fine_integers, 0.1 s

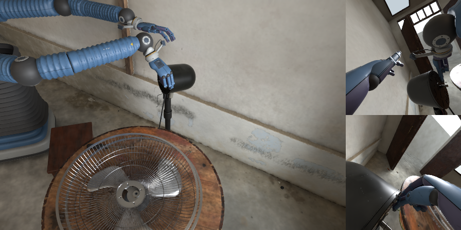R 1041 -599 848, 20 -1 -98, 37 -93 9, 4, tips 17 28 144, 15 58 142, 6 35 81, -9 31 70. L 1035 -393 938, 25 -64 -72, -71 39 -59, 0, tips 62 -120 84, 33 -128 136, -18 -139 134, -20 -125 135. Camera 765 -1476 1616, 23 65 -73, 96 -29 5
104117,-59923,84831,30174,5865,3010,357,1668,2795,14422,1476,5842,14242,607,3463,8138,-867,3138,7046,103482,-39332,93782,12629,-25650,11417,0,6186,-12004,8368,3266,-12765,13638,-1804,-13881,13367,-2042,-12462,13549

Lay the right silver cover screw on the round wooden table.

104072,-59760,84869,30172,5870,3010,323,1568,2427,14234,1452,5769,14227,613,3406,8105,-871,3108,7058,103464,-39325,93807,12631,-25649,11416,31,6155,-12075,8355,3307,-12750,13665,-2016,-13604,13459,-1847,-12649,13471
